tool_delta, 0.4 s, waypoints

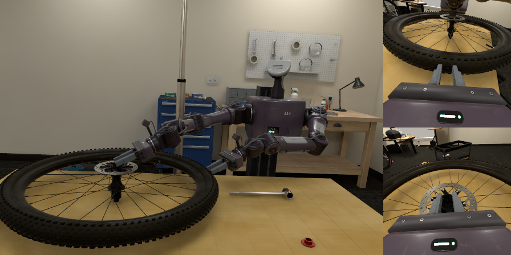R -244 340 1009, -86 39 -33, -36 -1 93, 25. L 102 402 1147, -84 37 -38, -42 0 91, 25. Camera 491, 1 20 98, 100 -5 0

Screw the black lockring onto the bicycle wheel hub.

R499499499504500498506 L500500502500500500500
